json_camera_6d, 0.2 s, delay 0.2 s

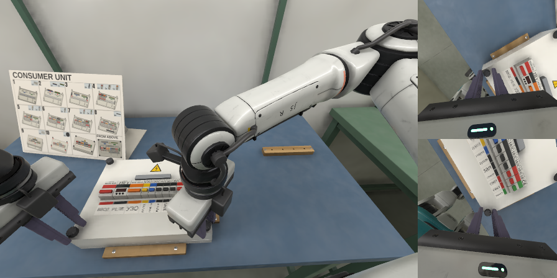R -8 190 373, 0 75 67, 56 -55 62, 27. L -301 199 365, 0 75 66, 33 -63 71, 27. Base. Camera 474, 0 -75 -67
{"right": {"position": [-0.008, 0.190, 0.373], "rotation": [-0.829, -0.373, 0.416, 0.559, -0.552, 0.618], "gripper": 0.027}, "left": {"position": [-0.301, 0.199, 0.365], "rotation": [-0.944, -0.218, 0.246, 0.329, -0.625, 0.708], "gripper": 0.027}, "base": [0.000, 0.000, 0.000]}

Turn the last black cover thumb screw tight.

{"right": {"position": [-0.007, 0.191, 0.373], "rotation": [-0.959, 0.188, -0.214, -0.285, -0.639, 0.715], "gripper": 0.027}, "left": {"position": [-0.300, 0.198, 0.365], "rotation": [-0.854, 0.347, -0.387, -0.520, -0.568, 0.638], "gripper": 0.027}, "base": [0.000, 0.000, 0.000]}
